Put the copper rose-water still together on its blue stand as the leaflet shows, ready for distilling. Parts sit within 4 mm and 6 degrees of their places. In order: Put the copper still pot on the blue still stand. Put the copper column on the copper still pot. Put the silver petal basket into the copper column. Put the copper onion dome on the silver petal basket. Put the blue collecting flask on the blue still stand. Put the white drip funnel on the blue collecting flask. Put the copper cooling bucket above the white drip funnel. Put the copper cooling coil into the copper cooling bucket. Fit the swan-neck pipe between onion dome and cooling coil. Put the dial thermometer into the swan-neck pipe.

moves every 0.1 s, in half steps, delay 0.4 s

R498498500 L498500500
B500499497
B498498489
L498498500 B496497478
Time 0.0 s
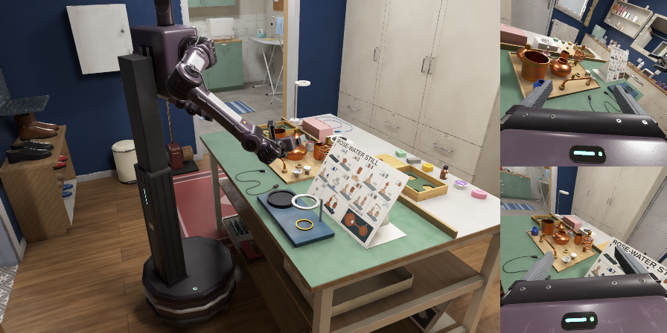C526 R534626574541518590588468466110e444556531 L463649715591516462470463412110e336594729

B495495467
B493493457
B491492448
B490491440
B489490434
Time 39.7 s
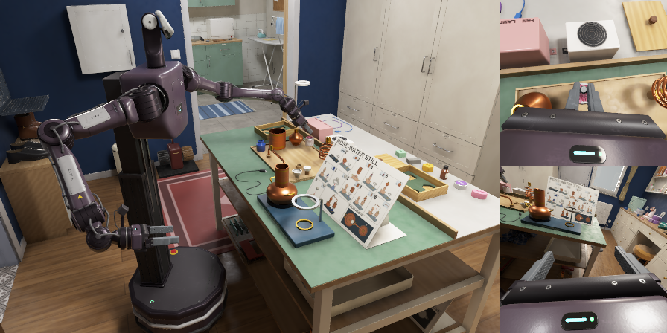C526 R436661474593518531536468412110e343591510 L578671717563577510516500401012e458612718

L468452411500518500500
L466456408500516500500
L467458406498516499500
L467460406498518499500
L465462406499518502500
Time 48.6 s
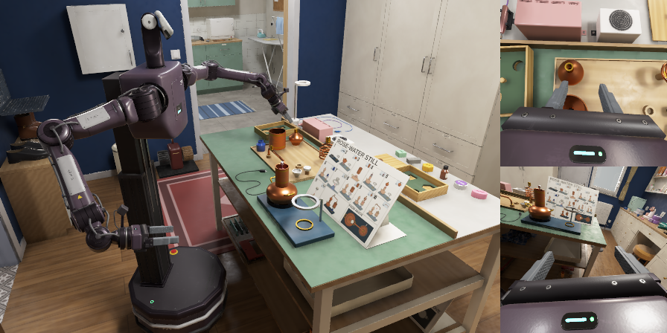C526 R436661474593518531536468412110e343591509 L552663738554582519533500406055e442589736

L501504502
hold
hold
hold
hold
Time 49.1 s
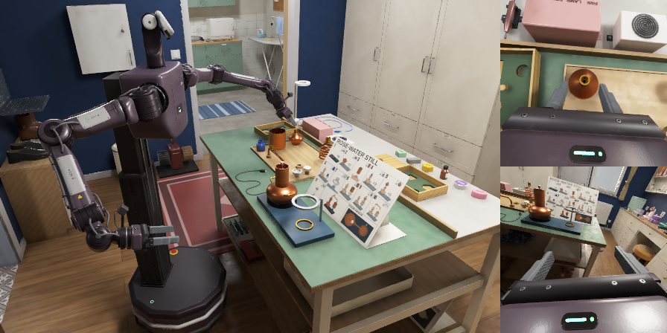C526 R436661474593518531536468412110e343591510 L557671746554582521536500407055e447592733

L499498498
L499498498
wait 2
L510520503500498500500
L519540507
L523548508
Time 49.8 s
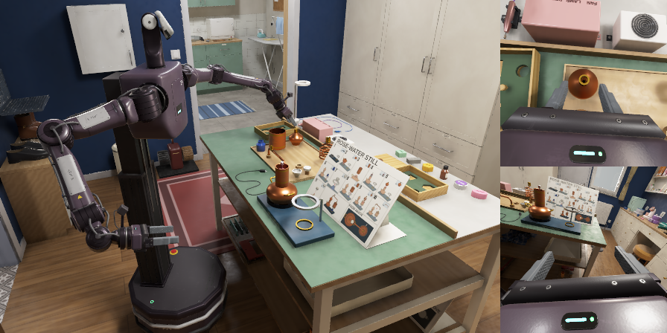C526 R436661474593518531536468412110e343591510 L557671745554582521536500407055e447593733

L521544508
L517532506
L509520504
L501510502
hold
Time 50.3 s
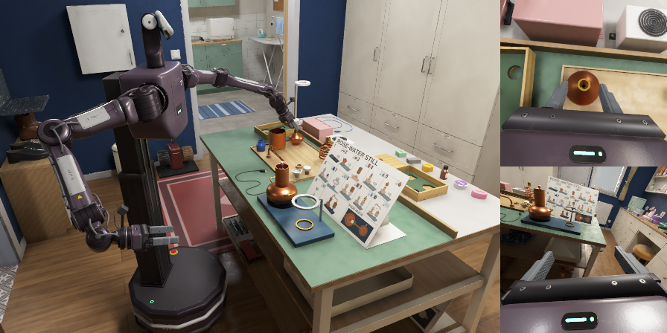C526 R436661474593518531536468412110e343591509 L562681747553582521537500407055e454598727

L498498499
hold
L500498500500500500460
L498498499500500500460
L498498499500500500460
hold
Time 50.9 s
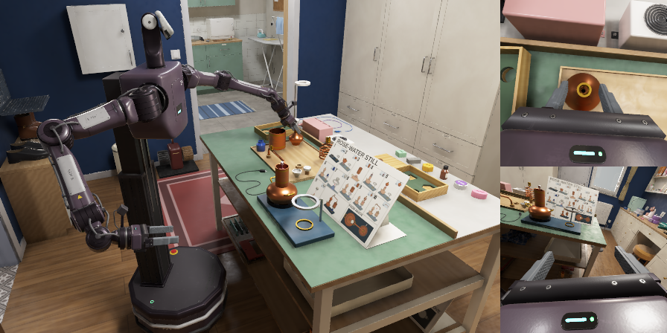C526 R436661474593518531536468412110e343591510 L563684748553582521537500407055e457599725

hold
L498498499500500500473
hold
hold
hold
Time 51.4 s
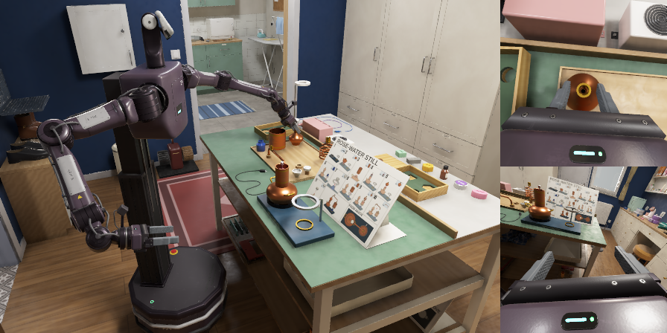C526 R436661474593518531536468412110e343591510 L564684748553582521537500407032e457599725

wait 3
L497476495
L499452487500502500500
L501432463501506498500
L500424436501512498500
L501430418500516500500
L502438407500518500500
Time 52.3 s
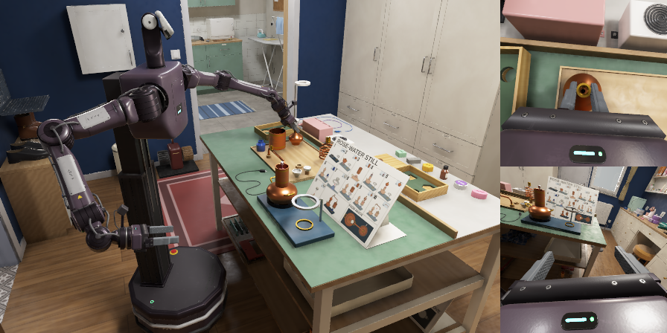C526 R436661474593518531536468412110e343591510 L564681747553582521537500407023e456597726

L504446400500518500500
L502452399500518500500
L500454399498520499500
L496456398498520499500
L494460397500520500500
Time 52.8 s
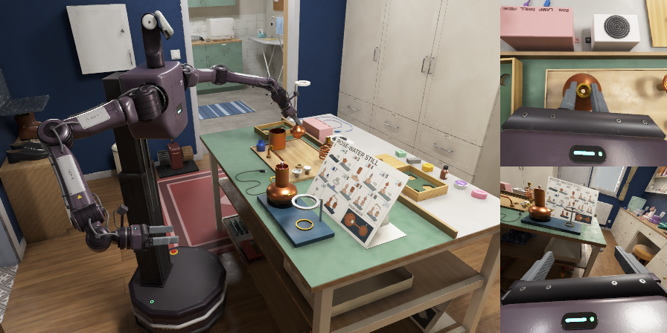C526 R436661474593518531536468412110e343591510 L564664727556582514524500403023e453592729

L494462397500520500500
L492462397498518499500e525492482
L488464396501518498500e525490482
L486468397501520498500e526494480
L484468396500520500500e529498477
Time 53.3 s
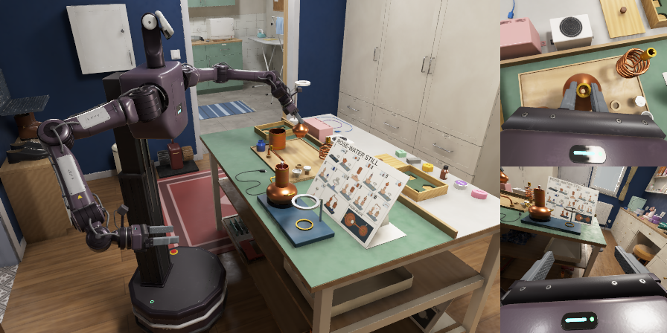C526 R436661474593518531536468412110e343591510 L564652698557582503506500400023e457591727

L482468396500518500500e532498473
L477470397498518499500e533492467
L475472398500520500500e534492465
L473470400500520500500
L471472397498518499500
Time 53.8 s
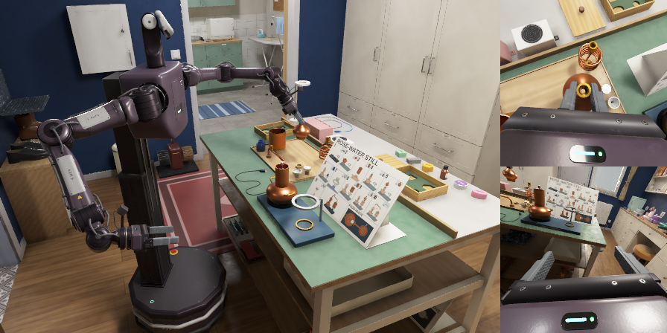C526 R436661474593518531536468412110e343591509 L560643669557582493487500401023e465589721

L469474397498518499500
L466476400500520500500
L464478402500520500500
L462480401498518499500
L460482401500518500500
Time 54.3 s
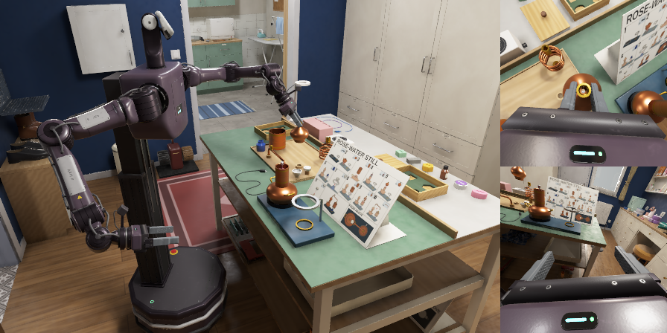C526 R436661473593518531536468412110e343591510 L553636639555582482470500405023e474587710

L457482402500520500500e527470445
L457486404498520499500e526468449
Re503502497 L453488403498518499500
L451494404500518500500e520498433
L455500410501514498500e520504433
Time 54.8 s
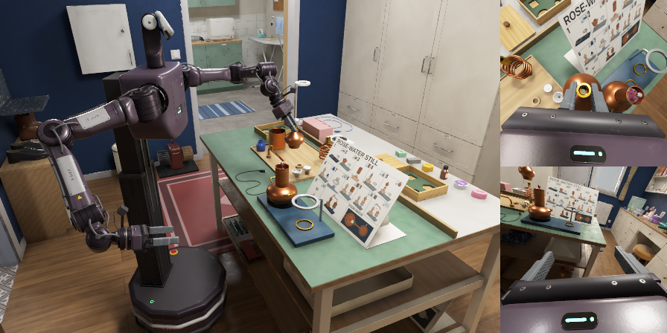C526 R436661473593518531536468412110e343591510 L543631610550582473452500412023e482583696

L460518425500510500500
L473518452498506499500
L484524481
L495514497
hold
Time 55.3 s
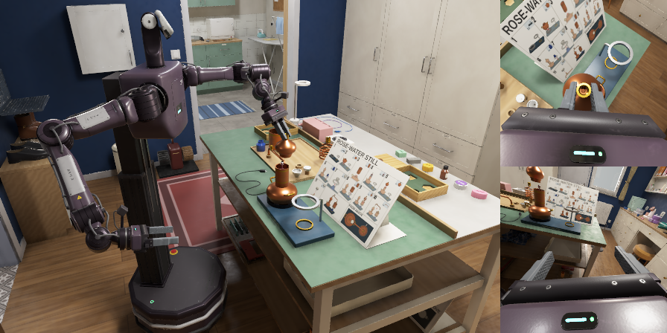C526 R436661473593518531536468412110e343591510 L531631584546582465439500421023e487582679

L497498503
hold
hold
hold
hold
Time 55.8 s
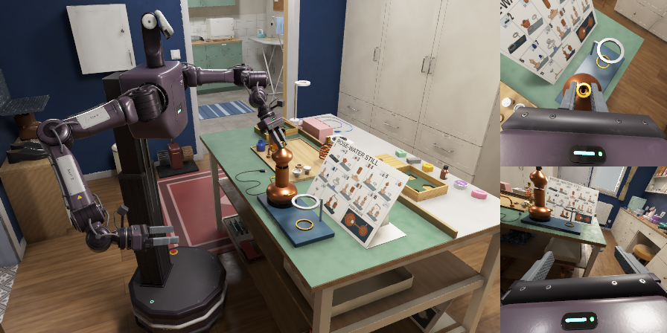C526 R436661474593518531536468412110e343591510 L529635579545582464438500422023e487584677

L497496505
L497496505
hold
hold
hold
L499502502500500500500
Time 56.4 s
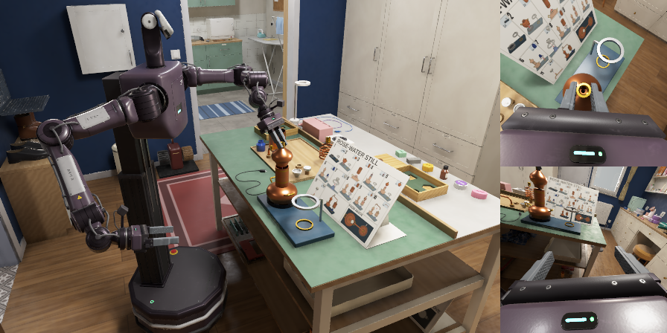C526 R436661473593518532536468412110e343591510 L528635579545582464438500422023e487584677

L499506502
L499508502
L499506502500500500500
L499506504
L497506503
L497506503
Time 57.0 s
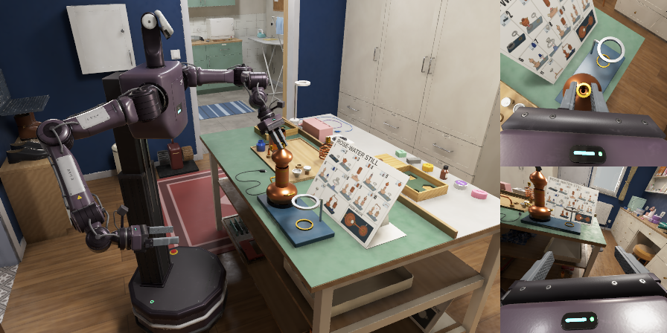C526 R436661473593518531536468412110e343591510 L529637579545582464438500422023e487584677

L497504503
L497506503
L499506504
L499504504
hold
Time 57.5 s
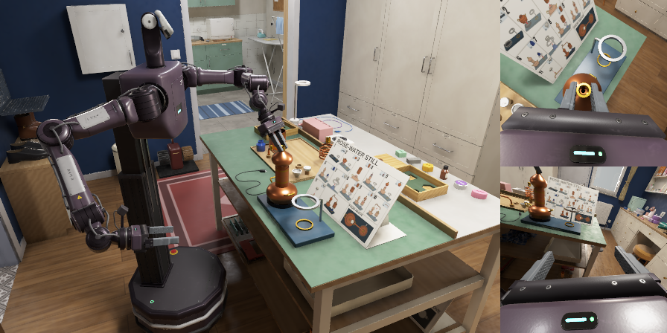C526 R436661473593518531536468412110e343591510 L529639579545582464438500422023e487586677

hold
L497500503500500500536
hold
hold
L498500501
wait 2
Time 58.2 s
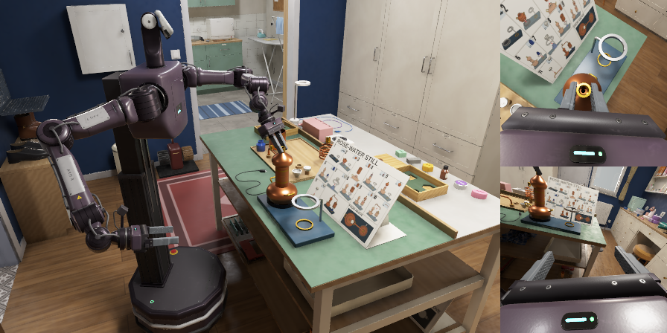C526 R436661473593518531536468412110e343591510 L529641579545582464438500422023e487586678

hold
hold
L489476512
L481458526
L476462554501496502500e496468538
L475478578505494505500e486448554
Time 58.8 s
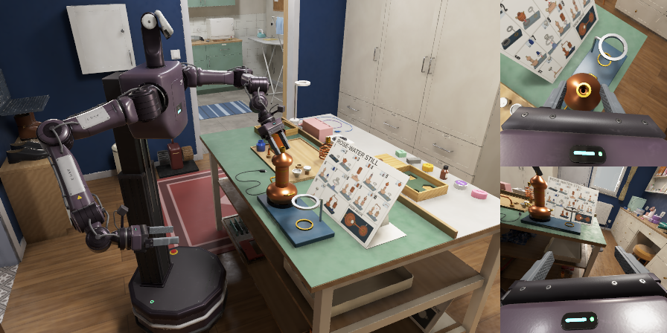C526 R436661473593518531536468412110e343591510 L529641579545582464438500422059e487586678

L479492596506490508500e481450563
L480504606506486510500e474454570
L482514609508486510500e470466569
L482518607508486510500e467476562
L485518606507486512500e463482563
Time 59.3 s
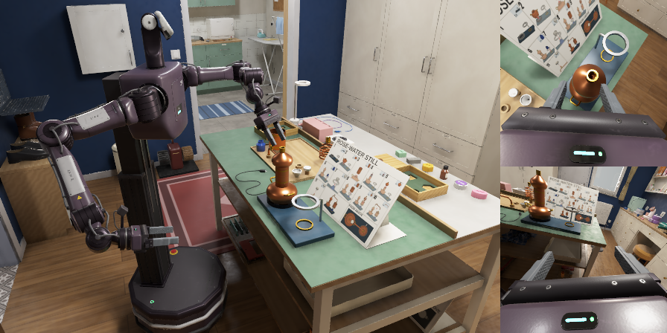C526 R436661473593518532536468412110e343591510 L524634592544584467440500420059e484577690

L485520606507486512500
L485522606505486512500
L484524608505484512500
L485526606507484512500
L485528606507486512500
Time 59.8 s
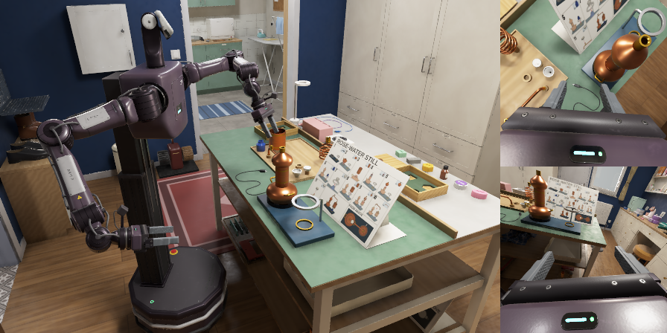C526 R436661473593518532536468412110e343591510 L520638622539590479452500412059e474571710

L487528604505486512500
L488530602503486513500e447510544
L487532604503484513500e449504536
L487532604505484512500
L486532602505486512500
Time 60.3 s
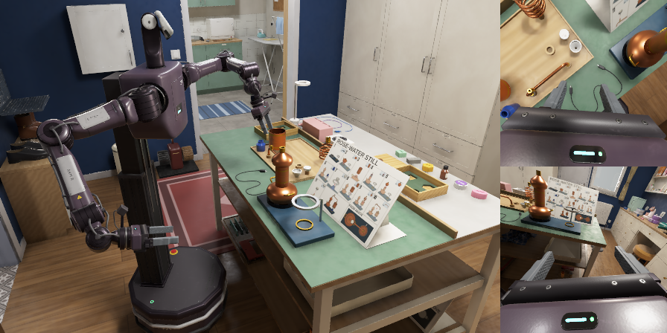C526 R436661473593518532536468412110e343591510 L516645651531594489465500406059e460575725

L486534600503486513500
L486534600503486513500
L486536600503484513500
L489538598501484511500
L489540598501486511500
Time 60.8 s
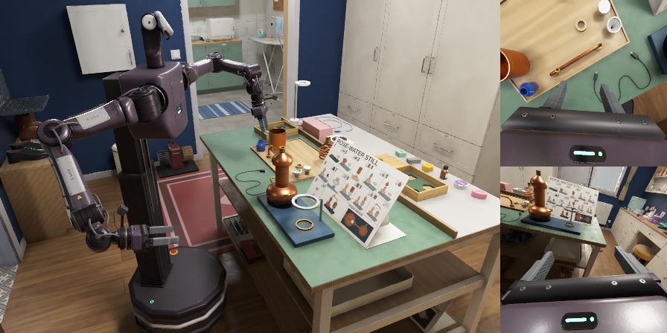C526 R436661474593518531536468412110e343591510 L513655680520598496479500402059e446578734

L487542596501486513500
L488546592501486513500
L489550588501488511500
L490552578502490509500
L492548554501494504500e509500498
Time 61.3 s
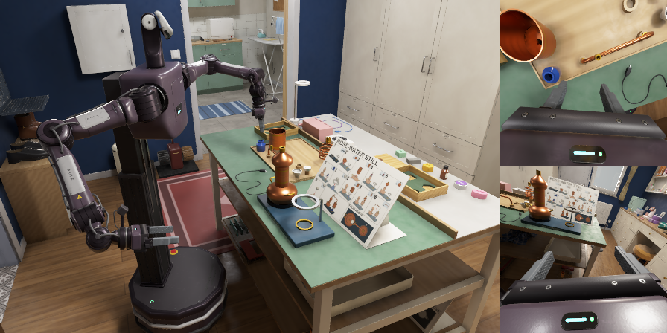C526 R436661474593518531536468412110e343591510 L510665707508600499493499400059e439581737

L494540531
L498520514
hold
hold
L498498499
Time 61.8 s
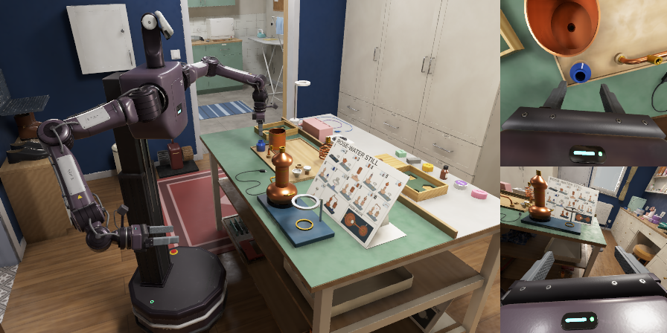C526 R436661474593518531536468412110e343591510 L508679727500600499502499400059e441583737

hold
hold
L499500498
hold
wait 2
L499516498500498500500
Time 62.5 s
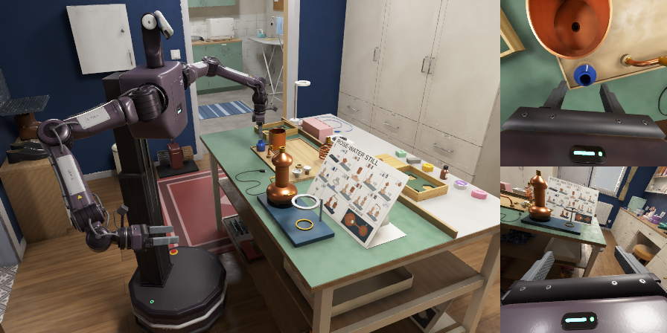C526 R436661474593518531536468412110e343591510 L508681728500600500502500400059e441583737

L499534496
L499538498
L498534499
L498528501
L498520501
